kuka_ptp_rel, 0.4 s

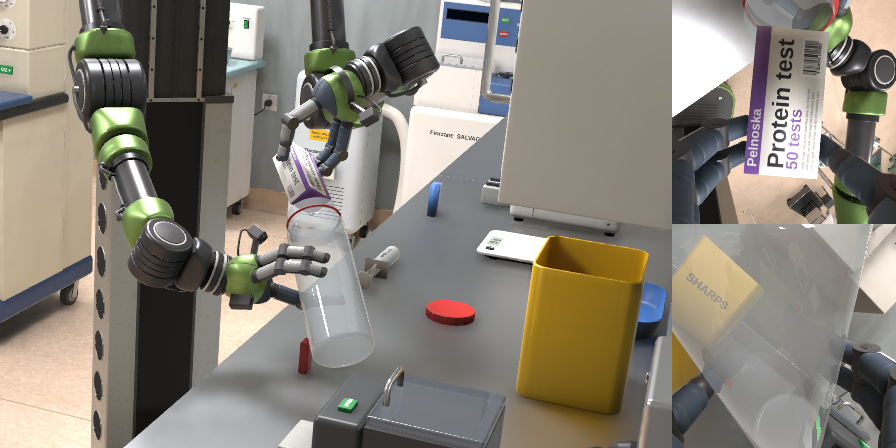R joints 1 27 40 76 -70 -63, 704 -31 1052, 67 73 16, 42 -54 73, 79, tips 0 -53 145, 12 42 146, -12 43 147. L joints -6 14 105 67 -92 131, 523 1 1179, -8 -50 -86, 19 -85 48, 44, tips 0 30 145, 12 -32 147, -12 -31 147. Torso joints 816. Camera 2013 -704 1575, -85 44 -29, 44 89 8

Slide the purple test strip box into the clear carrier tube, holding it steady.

R: GRIP(63.8)
L: PTP_REL {A1 -0.40, A2 0.04, A3 -2.34, A4 -1.04, A5 2.20, A6 -2.55}
L: GRIP(29.9)
